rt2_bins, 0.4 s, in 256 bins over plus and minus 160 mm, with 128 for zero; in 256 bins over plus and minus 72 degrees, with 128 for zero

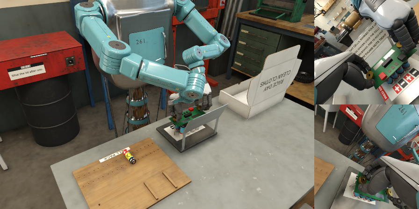R 429 -84 982, 0 1 -100, -94 34 0, 28, tips 15 25 124, 24 68 125, 6 69 125. L 435 52 981, -1 0 -100, -99 13 1, 28, tips 16 -25 124, 24 -68 125, 6 -68 125. Base. Camera 994 -622 1557, -66 51 -55, 61 79 0

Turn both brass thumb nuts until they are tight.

0 128 128 126 128 129 149 179 128 128 128 128 128 128 128 128 128 128 128 127 127 127 149 181 128 128 128 128 128 128 128 128 128 128 128 128
